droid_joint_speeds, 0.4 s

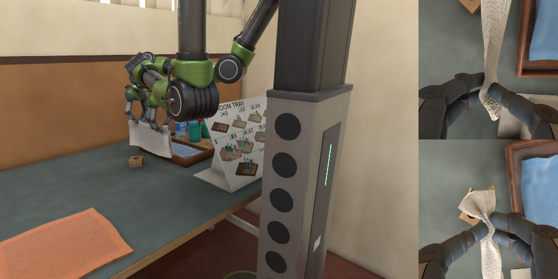R joints -22 23 76 36 -80 117, 572 49 173, 0 0 -100, -9 -100 0, 1, tips 0 -8 142, 12 10 144, -12 10 144. L joints -15 -6 112 40 -96 107, 404 65 173, 0 0 -100, -9 -100 0, 0, tips 0 8 142, 12 -9 144, -12 -9 145. Torso joints 773. Base. Camera -375 678 448, 63 -71 -31, -75 -66 0

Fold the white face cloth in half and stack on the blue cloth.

[0.03, 0.01, 0.00, -0.03, -0.04, -0.02, 1.00, 0.000, 0.000, 0.000, 0.000, 0.000, 0.000, 0.000, 0.000, 0.000, -0.04, 0.03, -0.03, 0.03, 0.06, 0.04, 1.00, 0.000, 0.000, 0.000, 0.000, 0.000, 0.000, 0.000, 0.000, 0.000, 0.000, 0.000, 0.000, 0.000]
